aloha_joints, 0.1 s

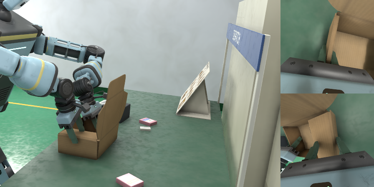R joints 130 39 -124 111 -92 39 -109, 502 -122 82, 21 37 -91, 3 -93 -37, 57. L joints 107 29 -106 110 45 -73 92, 516 97 24, 48 0 -88, -2 -100 -1, 9. Torso joints 418. Base. Camera 961 -1236 552, -20 95 -24, 97 23 9
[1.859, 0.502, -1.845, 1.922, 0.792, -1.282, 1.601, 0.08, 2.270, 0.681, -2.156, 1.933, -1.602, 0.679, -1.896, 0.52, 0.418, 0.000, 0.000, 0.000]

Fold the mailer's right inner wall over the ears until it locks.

[1.834, 0.490, -1.863, 1.895, 0.755, -1.258, 1.608, 0.06, 2.305, 0.584, -2.189, 1.932, -1.724, 0.769, -1.727, 0.49, 0.417, 0.000, 0.000, 0.000]
